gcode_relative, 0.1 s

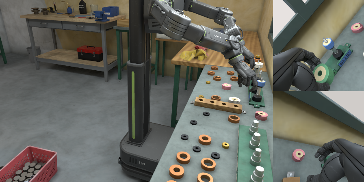R 533 -314 140, 8 9 -99, 83 -55 2, 41, tips 12 13 105, 20 66 105, 5 66 106, -9 33 55, -18 33 50. L 524 -72 146, 0 0 -100, -97 25 0, 36, tips 13 -15 104, 20 -64 105, 5 -63 105, -8 -36 47, -18 -35 43. Base. Camera 442 -1351 563, -35 83 -43, 92 39 0

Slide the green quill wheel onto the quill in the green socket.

T1 G91 G1 X-4.7 Y-22.6 Z-5.9 A0.4 B-0.6 C-2.0 S40.8
T2 G91 G1 X18.6 Y3.8 Z4.5 A0.1 B-0.1 C2.9 S20.9
T2 M100 (thumb) 0.1 1.6 0.9
T2 M100 (index) -0.6 -1.0 0.2
